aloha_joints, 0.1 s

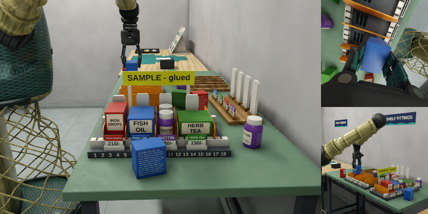R joints 142 47 38 133 -70 -62 -6, 536 -208 166, 1 0 -100, -95 32 0, 52. Torso joints 603. Base. Camera 223 -1395 384, 33 88 -33, 93 -36 -1
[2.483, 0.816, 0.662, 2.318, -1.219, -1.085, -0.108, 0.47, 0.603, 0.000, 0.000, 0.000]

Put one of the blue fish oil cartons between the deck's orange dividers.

[2.478, 0.822, 0.662, 2.320, -1.227, -1.087, -0.103, 0.44, 0.604, 0.000, 0.000, 0.000]
